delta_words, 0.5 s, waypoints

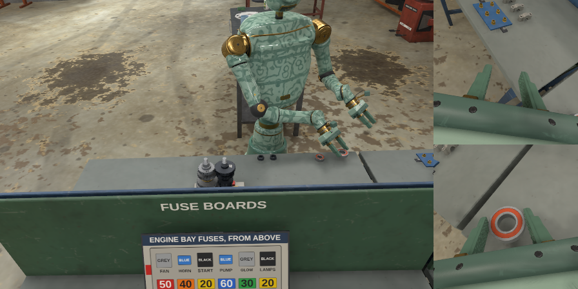R 568 966 1192, 56 58 -59, -74 2 -68, 57. L 738 891 1314, 61 57 -55, -66 -2 -75, 45. Base. Camera 1018, -3 60 80, 100 5 0

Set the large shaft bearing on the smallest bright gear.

R left 84 up 49 near 67 cw 11 close 10 L right 0 B500500500
